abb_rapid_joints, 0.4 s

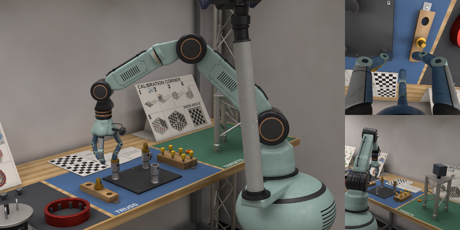R joints -34 33 81 -4 59 -27, 465 316 119, -1 1 -100, 46 89 1, 48, tips 0 -32 146, 28 16 146, -27 16 147. Torso joints 270. Base. Camera -768 1410 698, 62 -74 -25, -77 -64 -1
MoveAbsJ [-33.5,33.2,81.2,-4.2,58.8,-27.4], vmax, fine, tool0;
g_MoveTo 47.7;
Set_thumb [0.0,-31.8,146.3];
Set_index [27.6,16.1,146.4];
Set_middle [-27.5,15.9,146.6];
Set_torso [270.5];
Set_base [0.0,0.0,0.0];

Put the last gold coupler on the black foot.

MoveAbsJ [-39.8,37.7,78.3,-6.5,58.1,-27.3], vmax, fine, tool0;
g_MoveTo 47.8;
Set_thumb [0.0,-31.6,146.3];
Set_index [27.2,16.1,146.5];
Set_middle [-28.0,16.5,146.2];
Set_base [-0.1,0.0,0.0];
